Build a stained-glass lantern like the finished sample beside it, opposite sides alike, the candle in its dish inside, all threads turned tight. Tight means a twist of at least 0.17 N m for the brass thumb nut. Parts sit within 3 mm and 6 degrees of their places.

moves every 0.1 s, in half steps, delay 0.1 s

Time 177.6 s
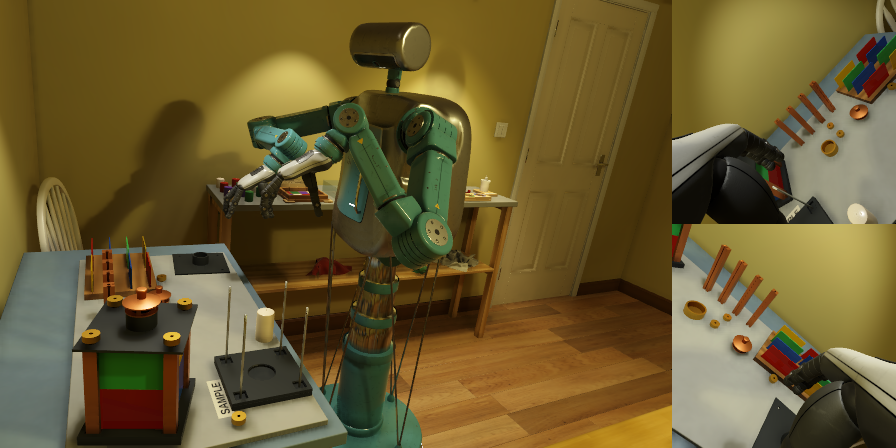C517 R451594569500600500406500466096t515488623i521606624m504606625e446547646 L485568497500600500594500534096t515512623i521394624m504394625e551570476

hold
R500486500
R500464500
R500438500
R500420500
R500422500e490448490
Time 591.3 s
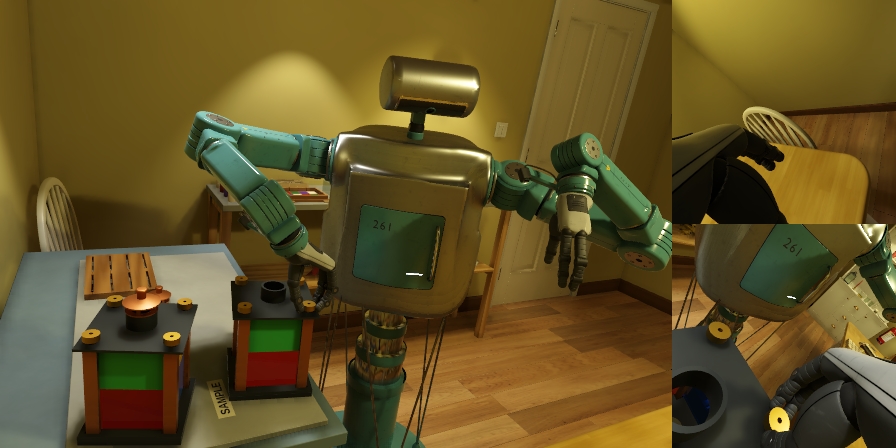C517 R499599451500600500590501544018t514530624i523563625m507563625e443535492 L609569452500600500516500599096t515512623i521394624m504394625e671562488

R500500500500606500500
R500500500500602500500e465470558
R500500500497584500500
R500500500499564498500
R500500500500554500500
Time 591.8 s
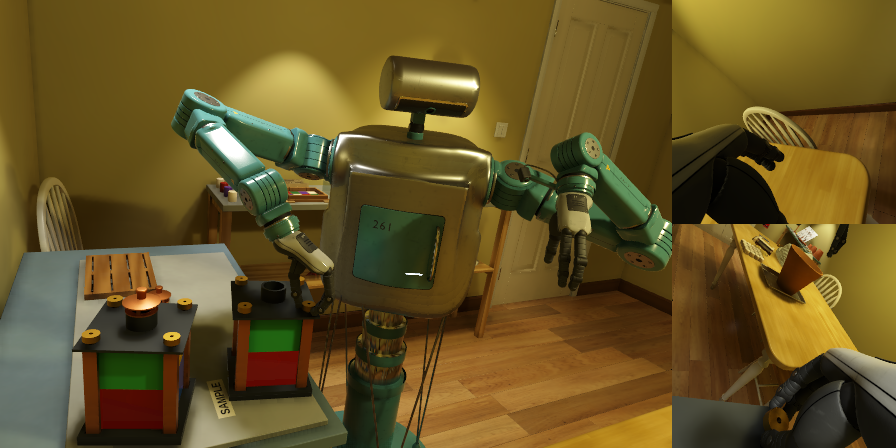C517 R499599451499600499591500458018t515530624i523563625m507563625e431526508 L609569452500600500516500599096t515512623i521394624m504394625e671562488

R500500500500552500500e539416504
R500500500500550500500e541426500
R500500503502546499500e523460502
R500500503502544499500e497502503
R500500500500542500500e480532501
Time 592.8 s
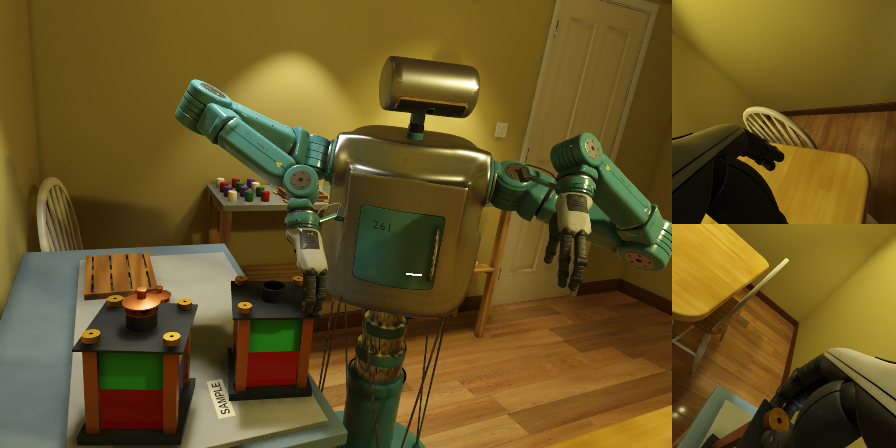C517 R499599452500600501514501401018t514530624i523563625m507563626e434521507 L609569452500600500516500599096t515512623i521394624m504394625e671562488

R500500500500612500500e578486425
R499500498500612500500
R499500498500612503500
R500500500500612503500e585500446
R500500500500612500500e578496459
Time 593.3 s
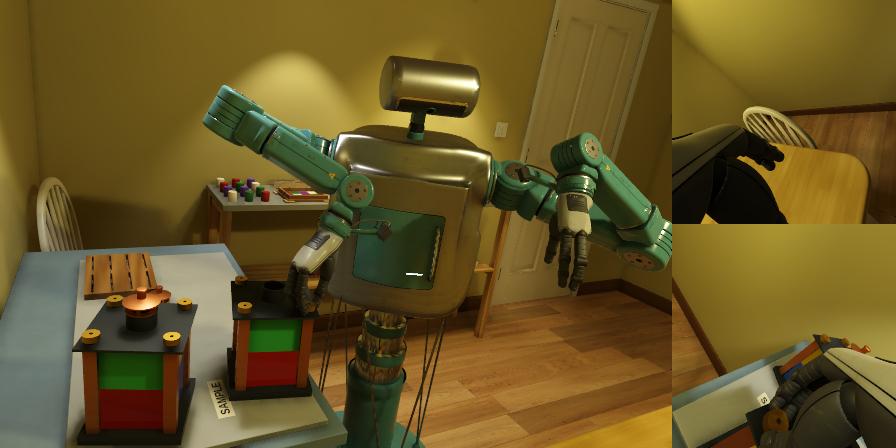C517 R499599451500600501422501437018t514530624i523563625m507562625e453522489 L609569452500600500516500599096t515512623i521394624m504394625e671562488

R498500501500612500500
R498500501500598500500e550500479
R500500500501556502500
hold
hold
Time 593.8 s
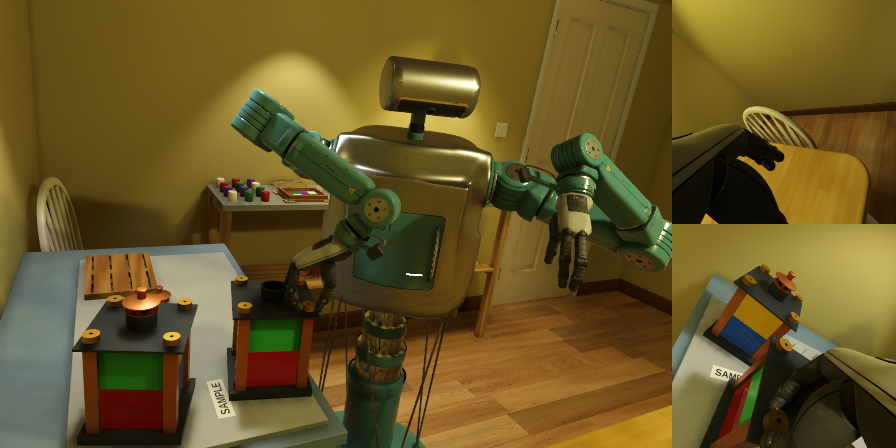C517 R499599451500600501400500509018t514530624i523563625m507563625e468521481 L609569452500600500516500599096t515512623i521394624m504394625e671562488

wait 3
R497498500
hold
hold
R497500500498486501500t501507498i500498499m499498499
R497500500498466501500t500502500i500499500m500499500
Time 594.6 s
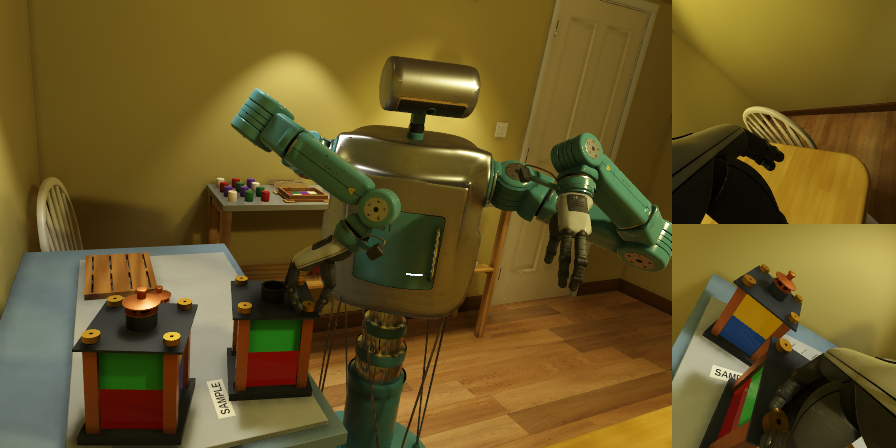C517 R499599451500600501400500507018t514529624i523563625m507562625e468521481 L609569452500600500516500599096t515512623i521394624m504394625e671562488

R497500500500432500500t500499500i500501500m500501500e476480518
R499502498502404499500t499499500i500502500m501502500
R498502501500392500500t499499500i500503500m500503500
R498500501499388498500e426484548
R500500500500386500500t500500499
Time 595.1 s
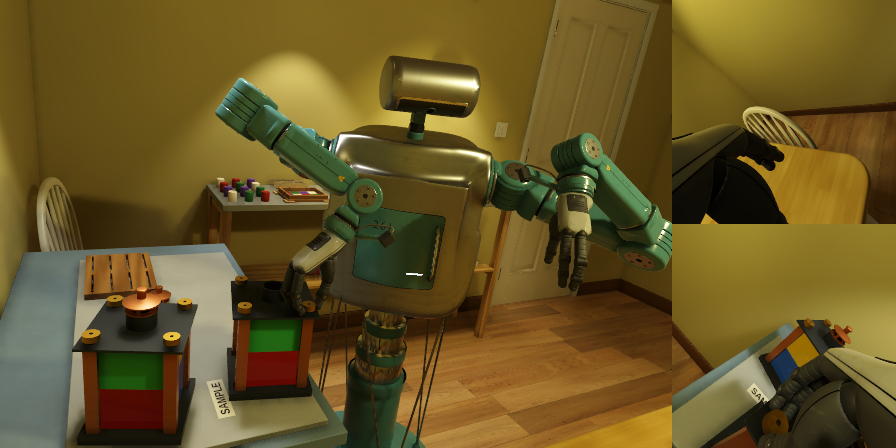C517 R499599451500600500422500437024t515526625i523565625m507565625e460518487 L609569452500600500516500599096t515512623i521394624m504394625e671562488

R500498500500388500500m500501500
R501500502502388499500e404528572
R501500502502390499500
R500500500499398498500m500501500
R500500500499406498500
